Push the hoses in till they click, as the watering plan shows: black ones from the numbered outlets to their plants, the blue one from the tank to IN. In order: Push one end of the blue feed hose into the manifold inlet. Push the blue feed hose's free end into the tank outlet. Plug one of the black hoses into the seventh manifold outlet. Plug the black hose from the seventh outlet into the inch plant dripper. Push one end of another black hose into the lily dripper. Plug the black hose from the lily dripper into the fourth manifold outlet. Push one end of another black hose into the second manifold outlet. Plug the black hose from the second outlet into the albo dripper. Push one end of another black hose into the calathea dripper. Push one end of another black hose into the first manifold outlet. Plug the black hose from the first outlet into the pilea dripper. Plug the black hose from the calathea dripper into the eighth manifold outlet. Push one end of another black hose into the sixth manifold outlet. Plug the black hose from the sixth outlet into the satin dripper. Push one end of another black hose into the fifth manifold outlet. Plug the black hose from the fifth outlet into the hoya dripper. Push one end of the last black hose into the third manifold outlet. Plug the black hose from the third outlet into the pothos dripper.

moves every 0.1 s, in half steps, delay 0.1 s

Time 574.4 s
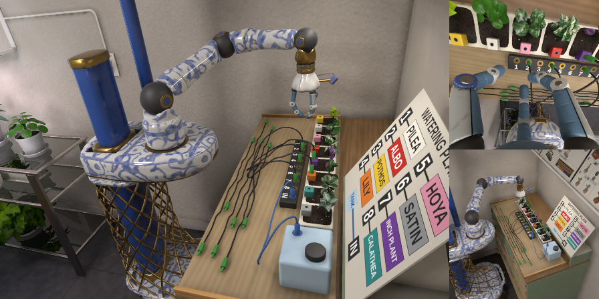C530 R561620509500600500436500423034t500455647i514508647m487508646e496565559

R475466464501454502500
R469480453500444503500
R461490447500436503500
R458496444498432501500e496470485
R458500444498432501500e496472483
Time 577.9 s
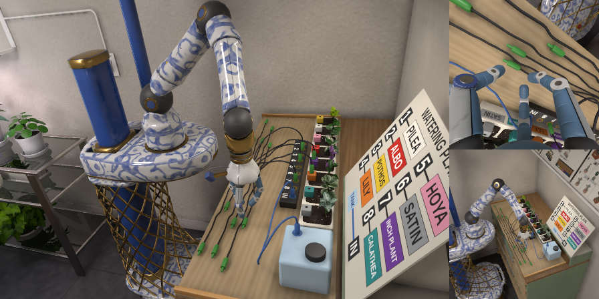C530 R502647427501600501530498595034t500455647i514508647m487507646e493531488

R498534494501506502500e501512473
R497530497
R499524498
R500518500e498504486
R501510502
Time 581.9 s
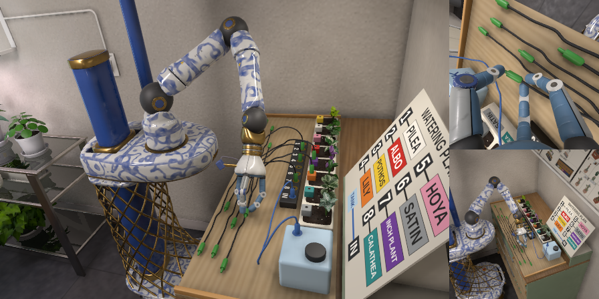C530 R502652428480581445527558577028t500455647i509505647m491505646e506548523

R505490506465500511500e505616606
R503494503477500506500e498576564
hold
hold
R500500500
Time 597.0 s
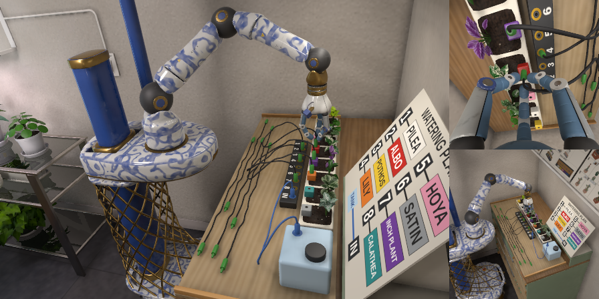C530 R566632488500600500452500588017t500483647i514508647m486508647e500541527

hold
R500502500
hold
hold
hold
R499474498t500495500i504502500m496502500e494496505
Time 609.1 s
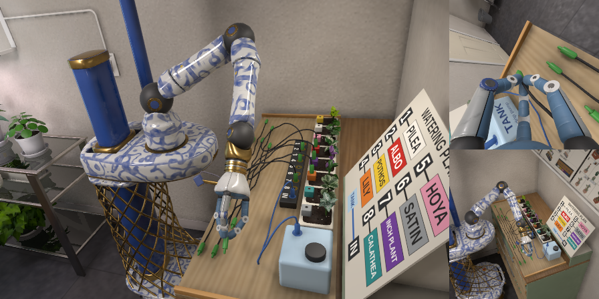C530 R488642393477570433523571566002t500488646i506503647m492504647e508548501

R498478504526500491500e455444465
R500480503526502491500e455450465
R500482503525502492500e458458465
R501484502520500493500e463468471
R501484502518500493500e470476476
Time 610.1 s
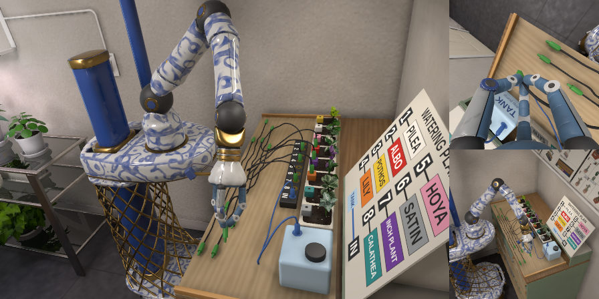C530 R488634395486589457529545584002t500488646i506503647m492504647e493531489

R516458510506496501500
R523440515507492502500
R528426515510490502500
R535412520511490501500e475474529
R540404524513488503500
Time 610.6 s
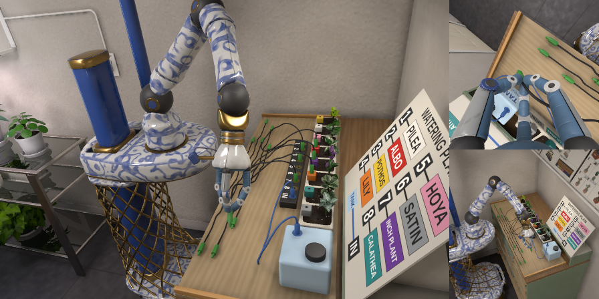C530 R493622398487591461524541588002t500488646i506503647m492504647e488526493

R552414532515484503500
R566434539520480502500
R584462547523474502500
R594488554525470502500e515512490
R600500557528466500500e523518484
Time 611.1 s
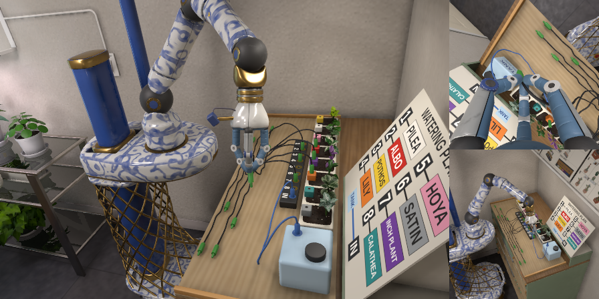C530 R509603408491596473508528596002t500488646i506503647m492504647e483521497

R598506559529466497500e525520480
R594518557527468495500e526524478
R591534557525468495500e530530477
R574560545519474495500e533532480
R554580536515484496500e534532487
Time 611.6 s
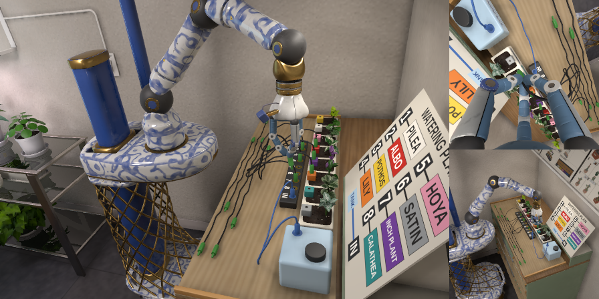C530 R534605424497600494479505598002t500488646i506503647m492504647e490528493

R537582529507492496500e529528494
R526574522503496497500e524524501
R518554519
R513538515
R508520509
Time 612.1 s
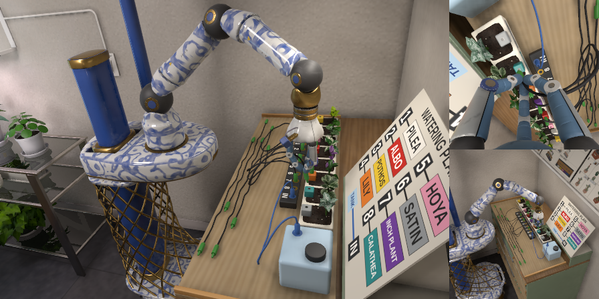C530 R544624431499600501471499596002t500488646i506503647m492504647e497535492

R504506505
hold
hold
hold
hold
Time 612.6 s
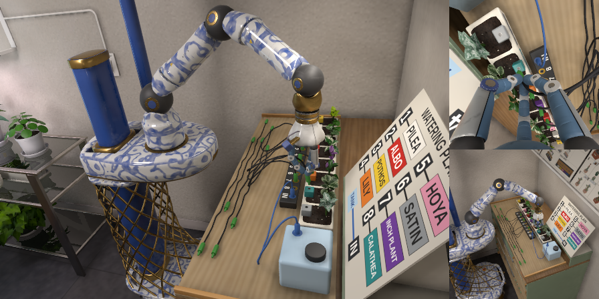C530 R545627433500600501471499596002t500488646i506503647m492504647e498536492

hold
hold
hold
hold
hold
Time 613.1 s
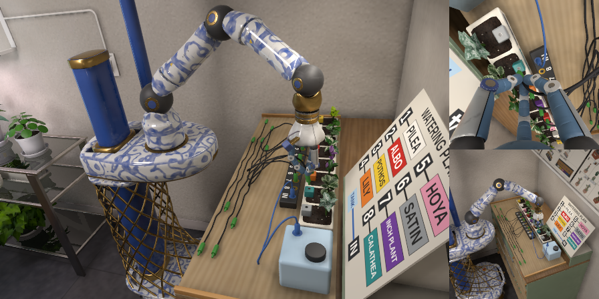C530 R545627433500600501471499596002t500488646i506503647m492504647e498536492

hold
hold
hold
R497506497
R493512495
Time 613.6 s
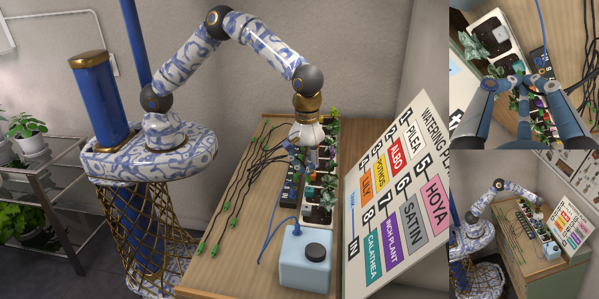C530 R545627433500600501471499596002t500488646i506503647m492504647e498536492

R497512497
R501510502
R503508503
R503508503
R503506503
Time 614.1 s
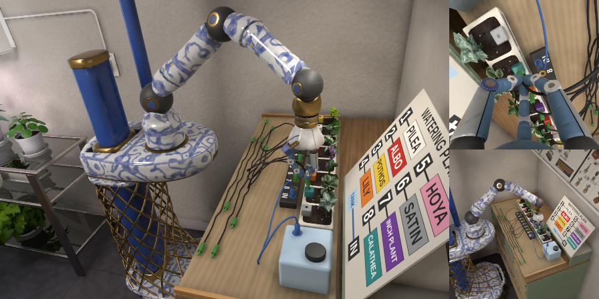C530 R545630432500600501471499596002t500488646i506503647m492504647e499536492

R501506502
hold
hold
hold
hold
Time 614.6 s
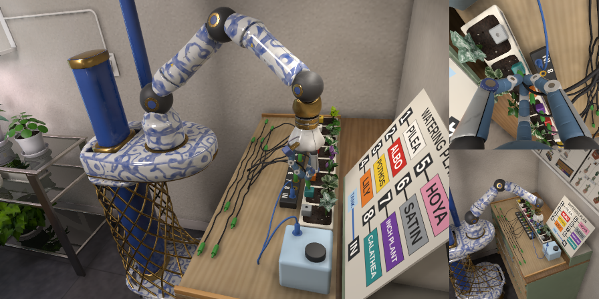C530 R545630433500600500471499596002t500489646i506503647m493505647e499537492

hold
hold
R505504496
R508504494
R508506491499500498500
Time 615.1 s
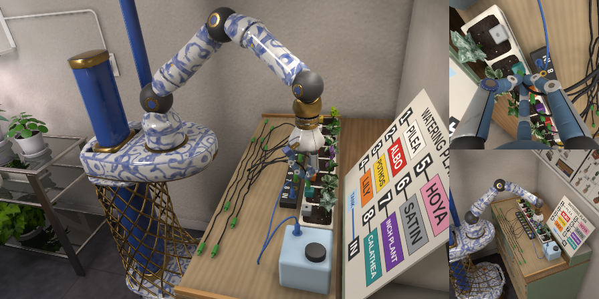C530 R545630432500600500471500596002t500489646i506503647m493505647e499537492

R508506491
R505510493
R503514497
R502516499
R500518500
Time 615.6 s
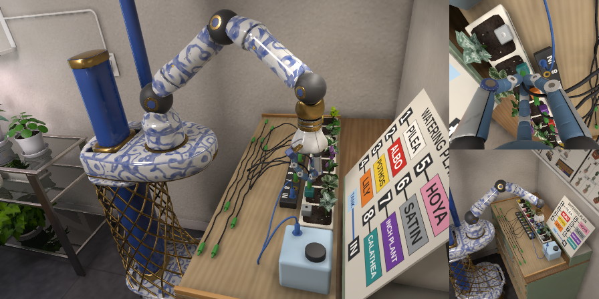C530 R547631431501600500471500596002t500489646i506503646m493505646e500538490

R499520498
R499520498
hold
hold
hold
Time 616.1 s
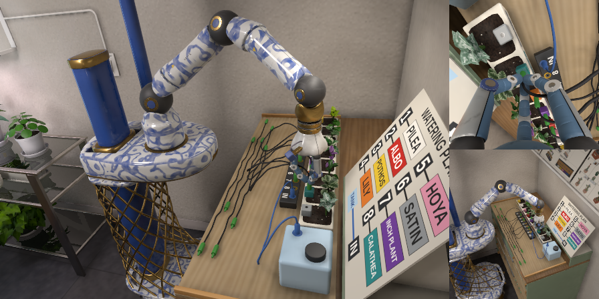C530 R547633431501600500471500596002t500488646i506502646m493505646e500539490

R502514499
R502516499
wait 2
R502508499
R502500499
R502496499
R500494500
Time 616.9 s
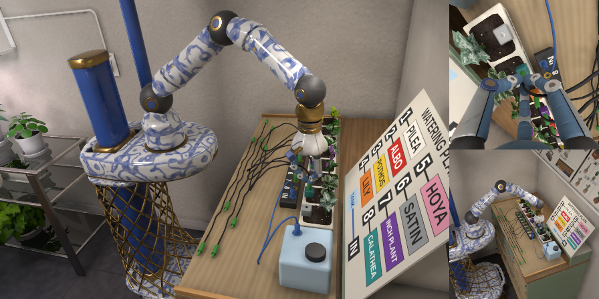C530 R547633431501600500471500596002t500488646i507503646m493505646e500539490

R500494500
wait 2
R500498500i492497496
Rt500501499i496499497m503497497
Rt500497500i503503499m496501499
Rt500494501i508506500m492503500
R500500500t500494501i509506501m491504501
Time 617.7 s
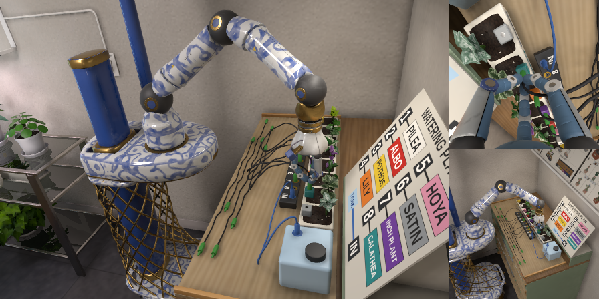C530 R547632431500600500471500596003t500488646i507503646m493505646e500539490

hold
Rm497502500
Ri501501500
R499488498t500496500i504502500m496502500e502502506
R500464497t500490500i508505500m491505500
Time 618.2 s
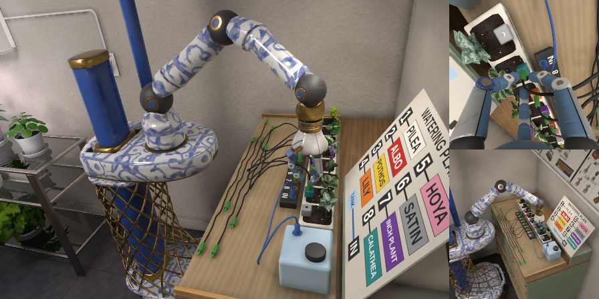C530 R547632431500600500471500596019t500482647i516509647m485509646e500539490

R504442492t500487500i512507500m488507500
R508424478
R508422472
R508428475
R504448486
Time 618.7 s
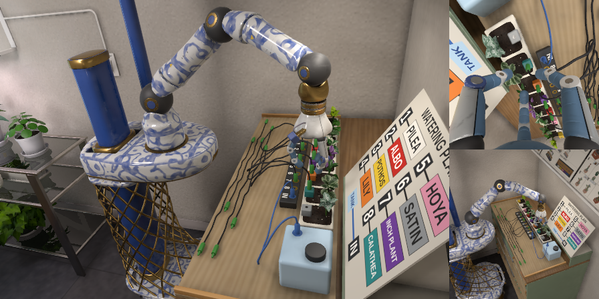C530 R548617427501600500471501596046t500469647i527515647m473515646e497536489

R502474493
hold
R500500500
hold
Rt500490500i494496500m506496500
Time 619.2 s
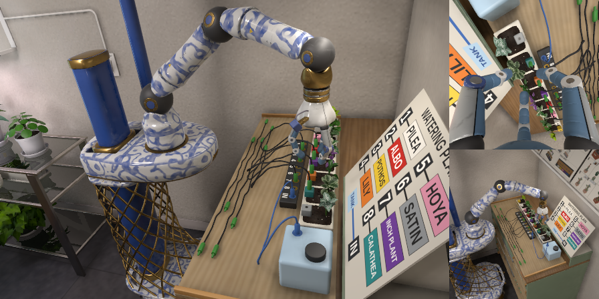C530 R549610425501600500471500596047t500469647i528516647m472516646e496536487

Rt500486500i494497502m506497502
Rt500488500m506497502
Ri493496501m506496501
Ri491495499m508495499
Ri491495498m508495498
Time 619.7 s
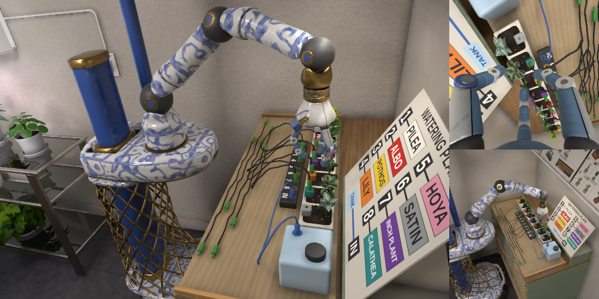C530 R549610425500600500471500596047t500456647i522513649m479513648e496536487

hold
Ri497498499
hold
hold
R496500511500512500500
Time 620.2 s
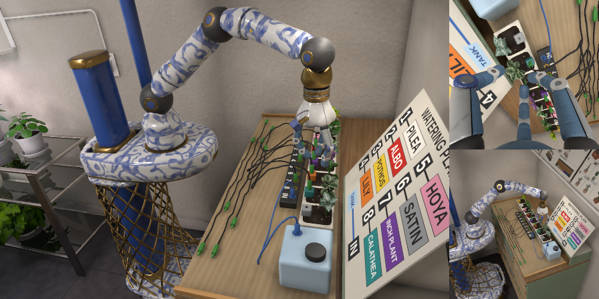C530 R549610425500600500471500596035t500455647i513508647m486508647e496536487

R495500522500526500500
R491498533500538500500e498488535
R489498540499546498500e497486544
R488498549499554498500
R486498556500562500500
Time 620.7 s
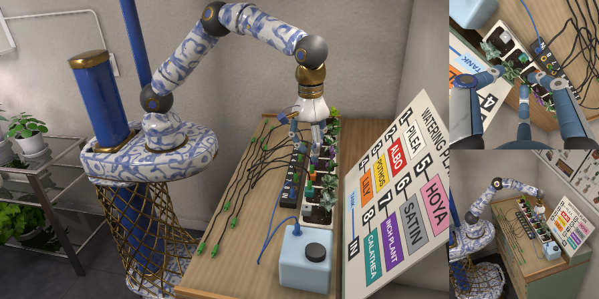C530 R547610433501600499502501600034t500455647i513508647m486508646e496533494

R486498558500566500500
R483500561500568500500
R484498562500568500500e488486557
R486498561502568499500e488490557
R486498561500568497500e484492555
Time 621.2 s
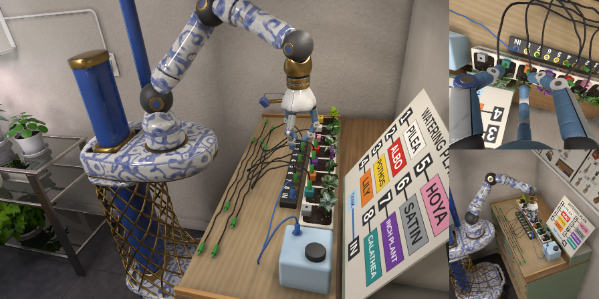C530 R543610449501600499559500580034t500455647i513508647m486508646e491528508

R485500560500568500500
R485498560500568500500
R486498558500566500500
R485500560502566499500e482500554
R485500560502568499500e483504558
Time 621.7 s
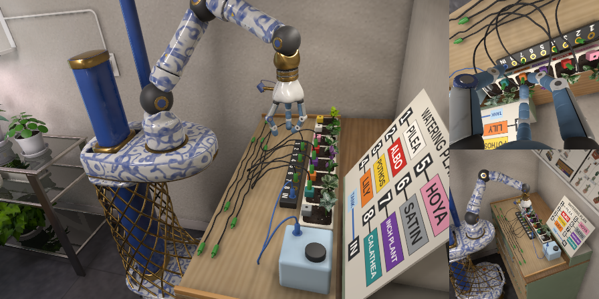C530 R539610465501600499596500530034t500455647i513508647m486508646e485525523

R485498560500568500500e481506558
R485498560499568498500e481508558
R485500560500568497500e479512559
R486500561502568499500e479516559
R486500561502568499500e480522561
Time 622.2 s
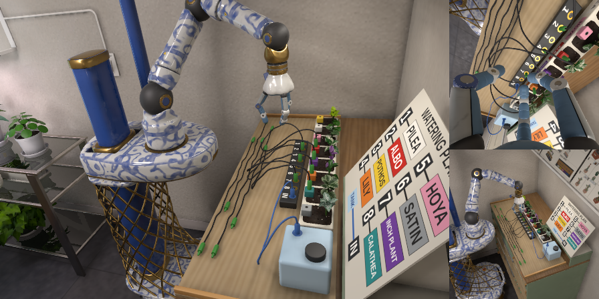C530 R534610481501600498594499467034t500455647i513508647m486508646e480527539

R485504560502568499500e480526561
R485522560500568497500e484534562
R485544560500566497500e490542563
R485570560502566499500e494552562
R485590560502568499500e499562561
